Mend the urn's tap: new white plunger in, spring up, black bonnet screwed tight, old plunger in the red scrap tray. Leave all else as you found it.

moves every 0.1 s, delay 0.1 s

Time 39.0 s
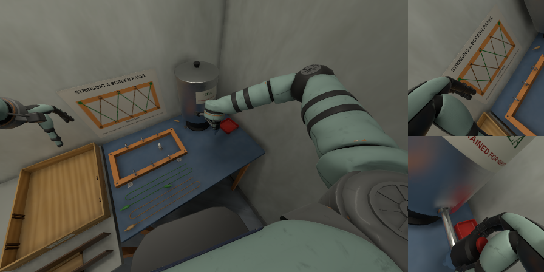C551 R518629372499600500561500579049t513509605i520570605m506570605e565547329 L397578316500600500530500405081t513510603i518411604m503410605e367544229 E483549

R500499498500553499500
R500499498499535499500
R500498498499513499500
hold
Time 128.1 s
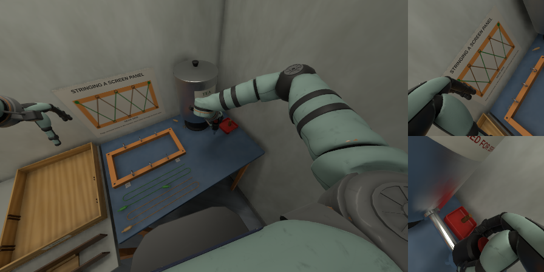C552 R517629370499600500579500561035t513514604i520562605m506563605e558547329 L397577315500600500530500405081t513510603i518411604m503410605e367544228 E483549

hold
hold
hold
R501498498500500500500
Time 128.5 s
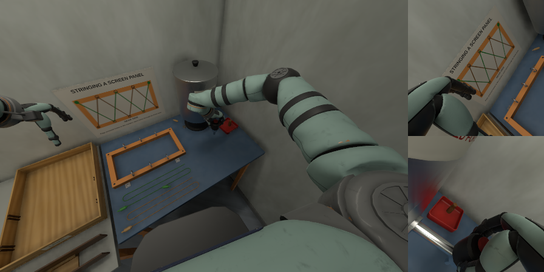C552 R516629369500600500593500537035t513515604i520562605m506563605e552549329 L397577315500600500530500405081t513510603i518411604m503410605e367544228 E483549

hold
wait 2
Rt501517497i499492499m499491498
R501498498500498500500t500507499i500497499m500496499
Rt500499500i500501500m500501500
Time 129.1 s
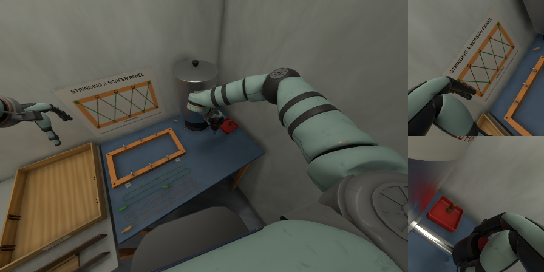C552 R516629369500600500593500536036t513515604i520562606m506563605e552549329 L397577315500600500530500405081t513510603i518411604m503410605e367544228 E483549

R501498498500495500500
R501498499500478500500t499498500i499501500m500501500
R501498500499458500500t499498500i499502500m500502500
R501498499499449500500t499496500i500505500m500504500
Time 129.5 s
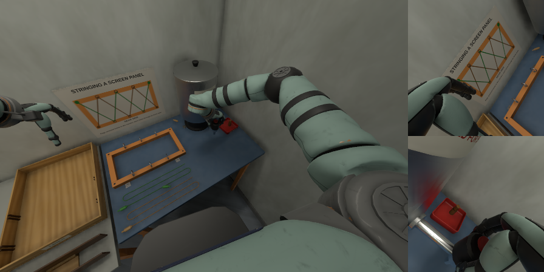C552 R517628369500600501587499550040t514512605i520564606m506565605e555548329 L397577315500600500530500405081t513510603i518411604m503410605e367544228 E483549

R501499499500446501500i500506500m500506500
R501499499500446501500i500504500m500503500
R501499499499446500500
R501499499499446500500
